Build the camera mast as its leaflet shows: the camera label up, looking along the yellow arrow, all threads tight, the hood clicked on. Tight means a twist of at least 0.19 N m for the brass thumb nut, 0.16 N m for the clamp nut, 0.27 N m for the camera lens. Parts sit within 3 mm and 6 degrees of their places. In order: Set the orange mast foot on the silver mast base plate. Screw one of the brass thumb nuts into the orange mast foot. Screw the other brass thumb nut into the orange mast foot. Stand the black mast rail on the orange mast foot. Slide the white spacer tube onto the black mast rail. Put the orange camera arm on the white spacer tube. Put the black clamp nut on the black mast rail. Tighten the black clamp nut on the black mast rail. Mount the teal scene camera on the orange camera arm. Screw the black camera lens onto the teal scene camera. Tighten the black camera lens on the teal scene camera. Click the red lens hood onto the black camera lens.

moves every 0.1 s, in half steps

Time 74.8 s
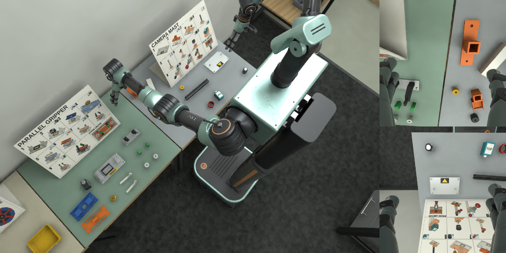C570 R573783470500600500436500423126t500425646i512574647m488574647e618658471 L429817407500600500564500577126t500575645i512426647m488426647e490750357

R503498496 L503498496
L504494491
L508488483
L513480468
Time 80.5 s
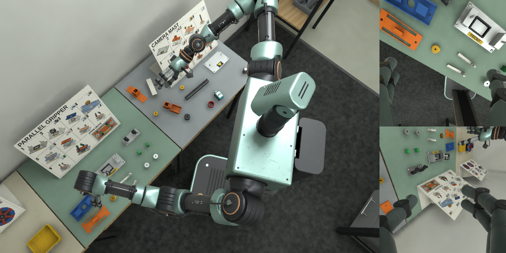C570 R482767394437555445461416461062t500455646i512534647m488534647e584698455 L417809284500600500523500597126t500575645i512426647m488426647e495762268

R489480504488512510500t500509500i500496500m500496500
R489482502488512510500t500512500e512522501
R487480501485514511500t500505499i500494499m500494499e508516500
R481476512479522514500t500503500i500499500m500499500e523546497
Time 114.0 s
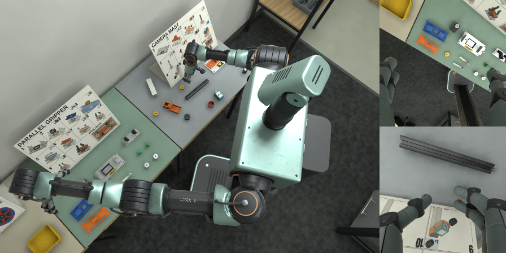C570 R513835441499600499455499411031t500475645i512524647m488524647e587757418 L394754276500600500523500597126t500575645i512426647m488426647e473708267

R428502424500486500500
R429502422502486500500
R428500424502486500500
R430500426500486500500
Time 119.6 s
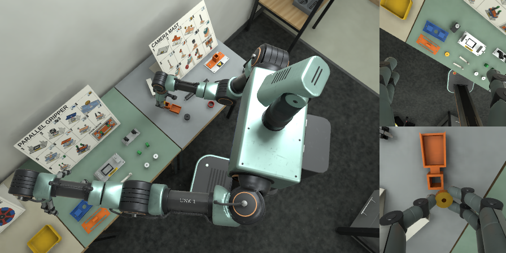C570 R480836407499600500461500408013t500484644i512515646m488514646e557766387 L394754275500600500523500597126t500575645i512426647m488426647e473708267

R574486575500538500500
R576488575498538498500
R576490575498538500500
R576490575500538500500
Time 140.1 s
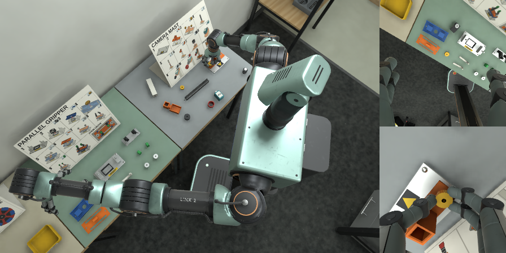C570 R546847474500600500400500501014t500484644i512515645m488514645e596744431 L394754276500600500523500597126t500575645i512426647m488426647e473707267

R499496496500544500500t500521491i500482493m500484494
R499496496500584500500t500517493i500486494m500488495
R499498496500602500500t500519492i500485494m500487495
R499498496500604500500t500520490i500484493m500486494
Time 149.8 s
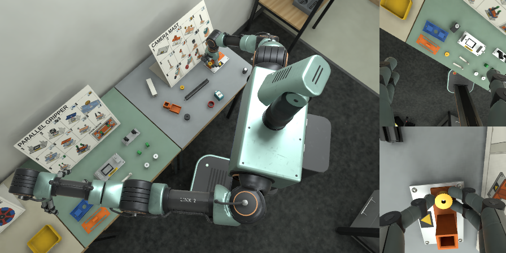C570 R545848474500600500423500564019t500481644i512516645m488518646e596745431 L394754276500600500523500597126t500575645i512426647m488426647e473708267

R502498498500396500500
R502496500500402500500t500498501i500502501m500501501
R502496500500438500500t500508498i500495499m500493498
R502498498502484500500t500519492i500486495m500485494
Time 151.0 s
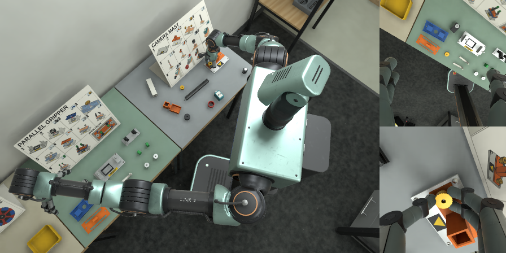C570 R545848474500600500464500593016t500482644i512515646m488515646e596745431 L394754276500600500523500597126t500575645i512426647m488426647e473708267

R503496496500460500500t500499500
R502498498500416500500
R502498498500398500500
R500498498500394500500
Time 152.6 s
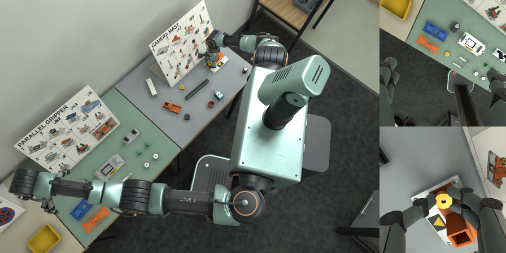C570 R545848474500600500464500593015t500483644i512514645m488515646e596745431 L394754276500600500523500597126t500575645i512426647m488426647e473707267

R502498498500460500500
R502498498500418500500
R502498498500400500500
R502498498500394500500m500500499
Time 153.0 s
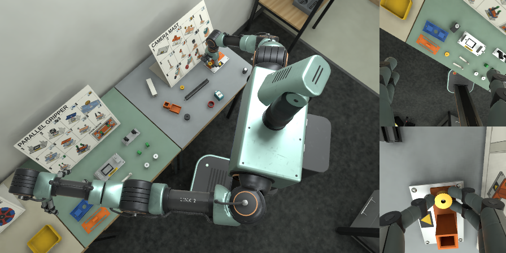C570 R545848474500600500423500564018t500481644i512516646m488517646e596745431 L394754276500600500523500597126t500575645i512426647m488426647e473708267

R502498498500394500500
R502498498500404500500t500502500i500498500m500498500
R502498500500436500500t500513495i500490497m500489497
R502498500500478500500t500523489i500482492m500481493
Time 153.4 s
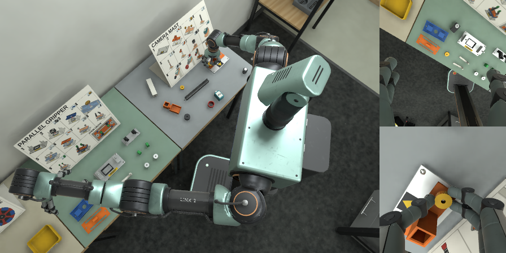C570 R546848474500600500400500503017t500482644i512515646m488516646e596745431 L394754276500600500523500597126t500575645i512426647m488426647e473708267

Rt500526487i500480491m500479491
Rt500526487
hold
hold
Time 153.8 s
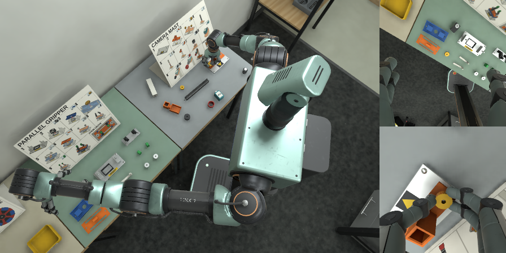C570 R546848474500600500400500501013t500483644i512513645m488515645e596745431 L394754276500600500523500597126t500575645i512426647m488426647e473707267

R500496500500520500500
R500496500500542500500
R500496500500544500500
R502496500502538500500
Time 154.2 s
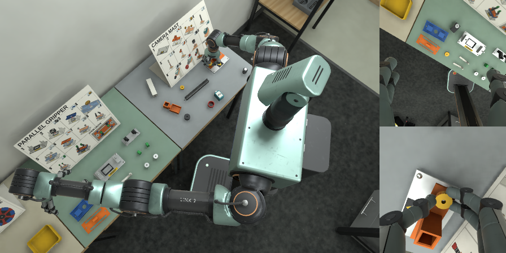C570 R546848474500600500404500527013t500483644i512513645m488515645e596745431 L394754276500600500523500597126t500575645i512426647m488426647e473707267

R502496500502534500500
R502496502500534500500
R502496502500534500500
R502496500500534500500
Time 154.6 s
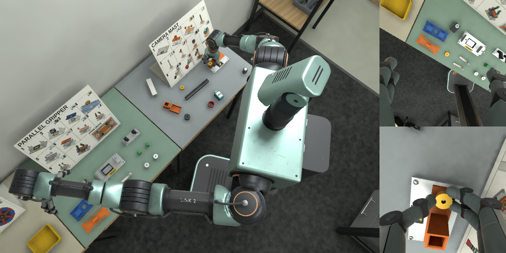C570 R546848474500600500413500550013t500483644i512513645m488515645e596745431 L394754275500600500523500597126t500575645i512426647m488426647e473707267

R504496501500534500500
R504496501500534500500
R504496501500534500500
R504496501500534500500
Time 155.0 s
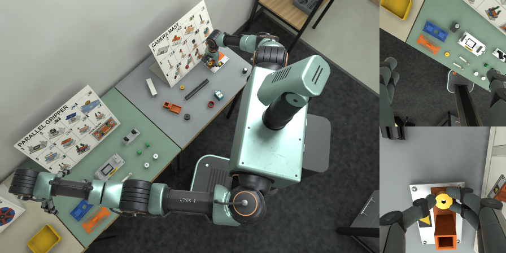C570 R545848474500600500429500570013t500483644i512513645m488515645e596745431 L394754276500600500523500597126t500575645i512426647m488426647e473708267

R504496501500534498500
R504496501502534498500
R504496499502534500500
R504496499500534500500
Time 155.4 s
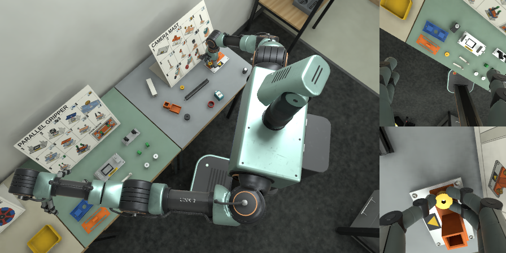C570 R545848474500600500448500586013t500483644i512513645m488515646e596745431 L394754276500600500523500597126t500575645i512426647m488426647e473708267

R504496499500534500500
R504496499500532500500
R504496499500520500500
hold
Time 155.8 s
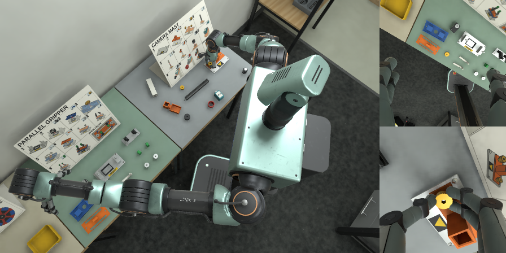C570 R545848474500600500465500594013t500483644i512513645m488515645e596745431 L394754276500600500523500597126t500575645i512426647m488426647e473708267

hold
Rt500519491i500486494m500484493
R506496499500502500500t500507497i500495498m500494498
R506496499500504500500t500499500i500501500m500501500
R506496499500496498500t500499500i500501500m500502500
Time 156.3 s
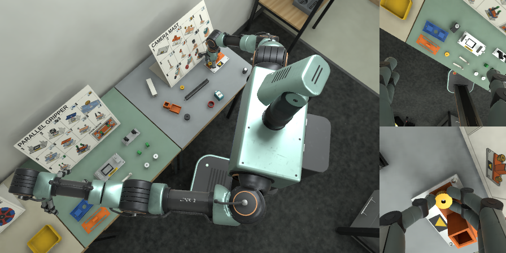C570 R545848474499600500466500594016t500482644i512514645m488516646e596745431 L394754276500600500523500597126t500575645i512426647m488426647e473708267

R504498499500456498500m500501500
R502498498500416500500
R502498498500398500500
R502498498500396500500
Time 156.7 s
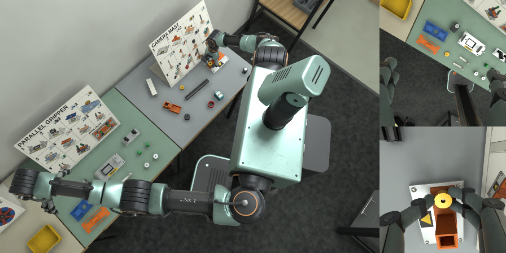C570 R546848474500600500423500564019t500481644i512516646m488517646e596745431 L394754276500600500523500597126t500575645i512426647m488426647e473708267

R502498498500394500500i500498499
R502496498500402500500t500502500i500498500m500498500
R502496498500438500500t500513496i500490497m500490497
R502498498500478500500t500523490i500482493m500482493
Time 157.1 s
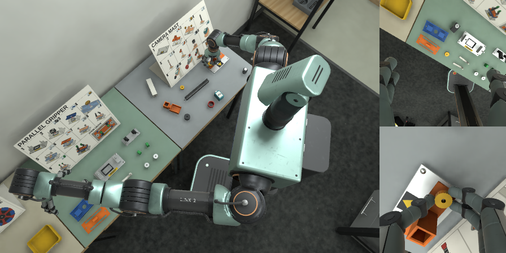C570 R546848474500600500400500503017t500482644i512516646m488516646e596745431 L394754276500600500523500597126t500575645i512426647m488426647e473708267

hold
Rt500522489i500481492m500482493
Rt500523489i500481492
Ri500480492
R500496498500502500500t500524488i500480491m500481492
R500496498500514500500
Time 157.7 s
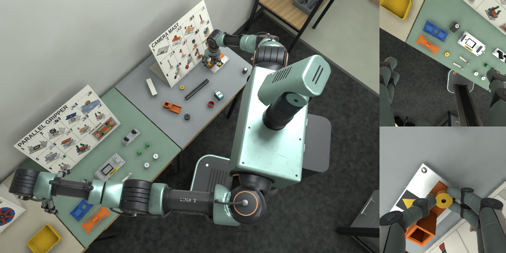C570 R546848474500600500400500502014t500483644i512514646m488514646e596745431 L394754276500600500523500597126t500575645i512426647m488426647e473708267

R500498500500528500500t500525487i500480491
R502498500500534500500i500479491m500480491
R502496500502534500500
R502496500502536498500
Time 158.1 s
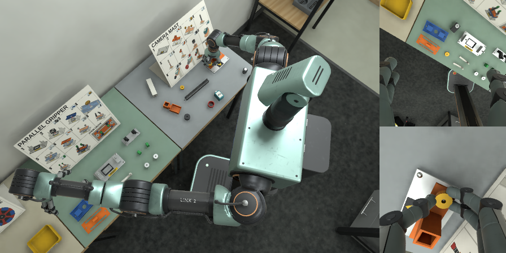C570 R546848474500600500403500525014t500483644i512513646m488514646e596745431 L394754275500600500523500597126t500575645i512426647m488426647e473707267

R502498500500536500500
R502498500500536500500
R502496500500534500500
R502496500500534500500
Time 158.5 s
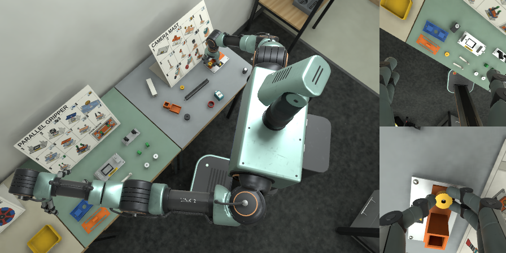C570 R546848474500600500413500550014t500483644i512513646m488514646e596745431 L394754275500600500523500597126t500575645i512426647m488426647e473707267

R504498501500536500500t500523488i500482492m500482492
R504496501500534500500t500524488m500481492
R504496501500534500500t500526487i500481491m500480491
R504498499502536500500
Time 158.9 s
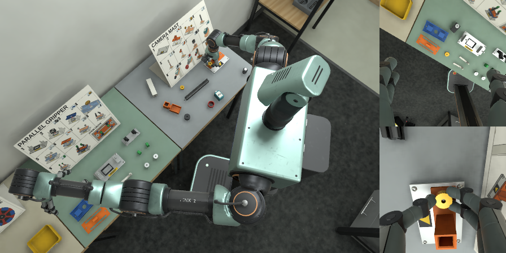C570 R546848474500600500429500571014t500483644i512513646m488514646e596745431 L394754275500600500523500597126t500575645i512426647m488426647e473708267

R504498499502536498500
R504496499500534498500
R504496499500534500500
R504498499500536500500
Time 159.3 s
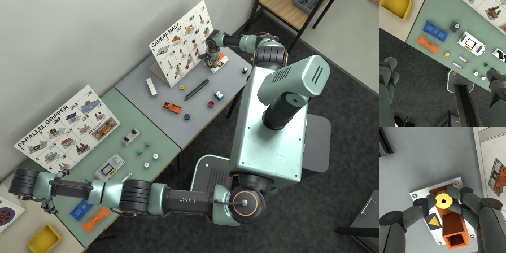C570 R545848474500600500451500587014t500483644i512513646m488514646e596745431 L394754276500600500523500597126t500575645i512426647m488426647e473708267

R504496499500534500500
R504496499500520500500
hold
hold
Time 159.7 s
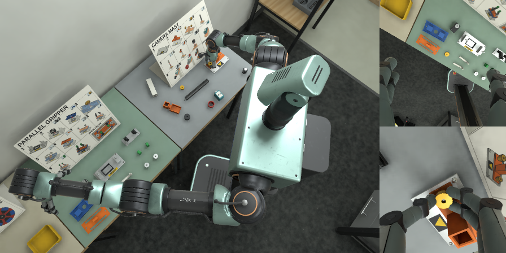C570 R545848474500600500465500594014t500483644i512513646m488514646e596745431 L394754276500600500523500597126t500575645i512426647m488426647e473708267

R504496499500500500500t500520491i500485494m500485494
R504496499500502500500t500507497i500495498m500495498
Rt500499500i500501500m500501500
R504498499500494500500t500498500i500502500m500502500
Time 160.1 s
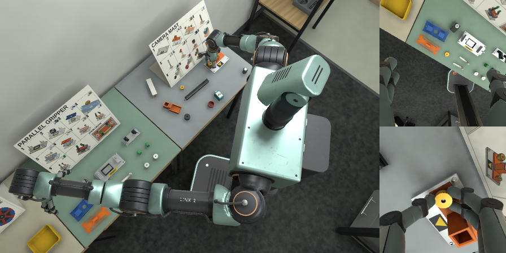C570 R545848474500600500466500594017t500481644i512515646m488516646e596745431 L394754276500600500523500597126t500575645i512426647m488426647e473708267

R504498499500456500500
R502498498500416498500
R502498498500398498500
R501498496500392500500
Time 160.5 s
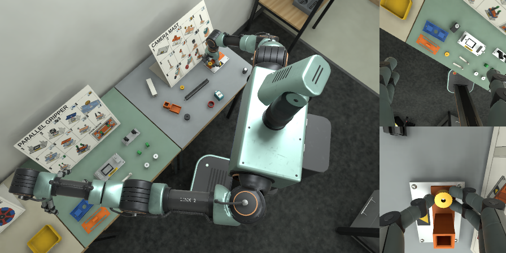C570 R546848474500600500417500556020t500480644i512517646m488517646e596745431 L394754276500600500523500597126t500575645i512426647m488426647e473708267

R500498498500392500500i500498499
R502496498500402500500t500502501i500501500m500502501
R502496498500438500500t500498501
R500496498500478500500t500508497i500493498m500493498
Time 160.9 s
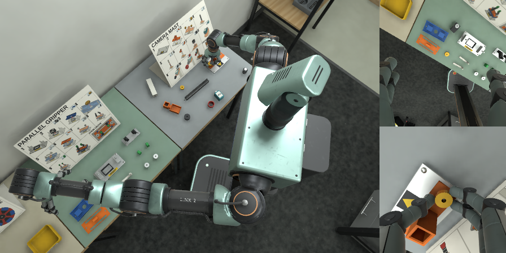C570 R546848474500600500400500502021t500480645i512518646m488518647e596745431 L394754276500600500523500597126t500575645i512426647m488426647e473708267

R500498498t500520491i500483494m500483494
Rt500527486i500477490m500477490
R500496498500500500500i500479491m500480491
Rt500525487i500479491
R501496496500502500500
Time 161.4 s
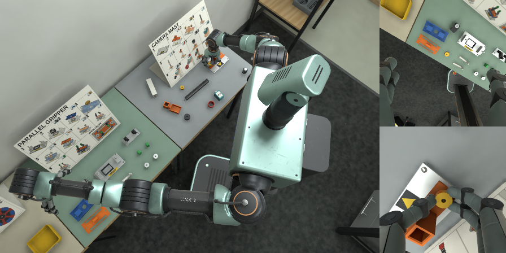C570 R546848474500600500400500501014t500483644i512514645m488514645e596745431 L394754276500600500523500597126t500575645i512426647m488426647e473708267

R500496498500514500500
R502496498500528500500
R502496498500534500500
R502496498502536500500
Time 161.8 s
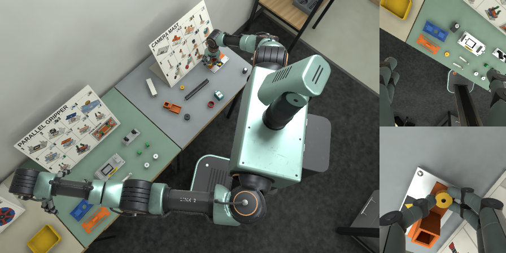C570 R546848474500600500402500522014t500483644i512514646m488514645e596745431 L394754276500600500523500597126t500575645i512426647m488426647e473708267

R502496498502536500500
R502496498500534500500
R502496498500534500500
R502496498500534500500
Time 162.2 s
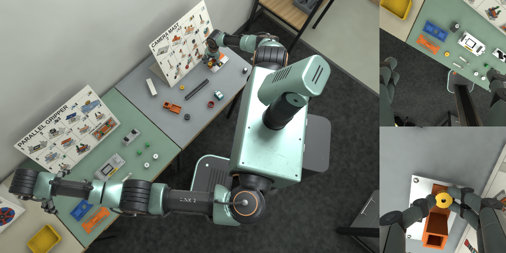C570 R546848474500600500412500547014t500483644i512514646m488514645e596745431 L394754276500600500523500597126t500575645i512426647m488426647e473708267

R502496498500534500500
R502496498500534500500
R502496498500534500500
R502496498500534500500
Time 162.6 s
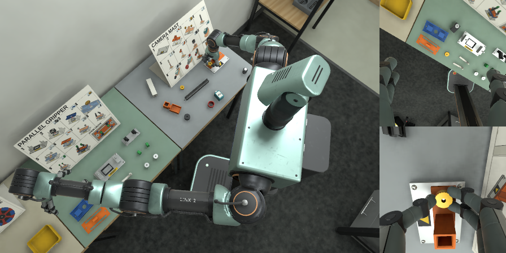C570 R546848474500600500427500568014t500483644i512514646m488514645e596745431 L394754276500600500523500597126t500575645i512426647m488426647e473708267

R502496498500536500500
R502496498500536500500
R502496498500534500500
R502496498500534500500
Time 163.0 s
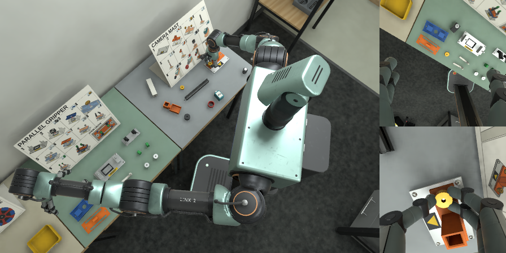C570 R546848474500600500448500585014t500483644i512514646m488514645e596745431 L394754276500600500523500597126t500575645i512426647m488426647e473708267

R503496496500536500500
R503496496500532500500
R502496498500520498500
hold
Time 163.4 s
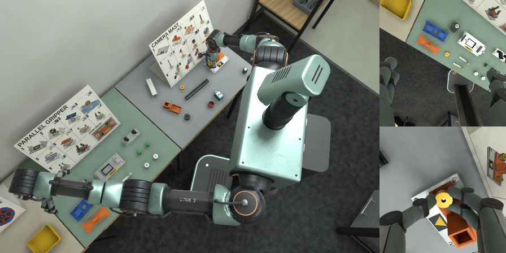C570 R546848474500600500465500594014t500483644i512514646m488514645e596745431 L394754276500600500523500597126t500575645i512426647m488426647e473708267

hold
Rt500519491i500483493m500486494
R502496498500502502500t500507497i500494498m500495498
Rt500499500i500501500m500501500
R503496496502494500500t500499500i500502500m500502500
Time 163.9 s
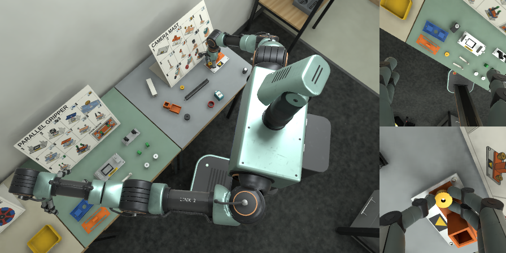C570 R546848474500600500466500594016t500482644i512515646m488515646e596745431 L394754276500600500523500597126t500575645i512426647m488426647e473708267

R503496496500456498500m500501500
R500498498500416500500
R500498498500400500500
R500498498500396500500
